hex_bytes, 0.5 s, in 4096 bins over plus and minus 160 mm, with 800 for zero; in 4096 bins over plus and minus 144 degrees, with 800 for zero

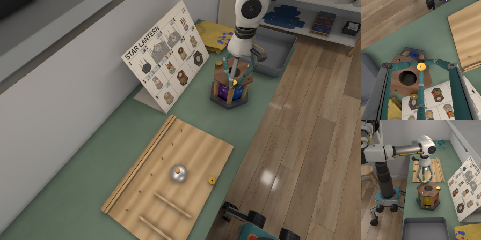R 157 554 500, 0 100 0, -100 0 -5, 24, tips 0 -16 200, 17 8 200, -16 11 199. Base. Camera 706, -7 85 52, 100 8 0

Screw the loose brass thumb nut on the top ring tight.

7F08078008028014D6D158007BC80581C8258017D880D801800800800
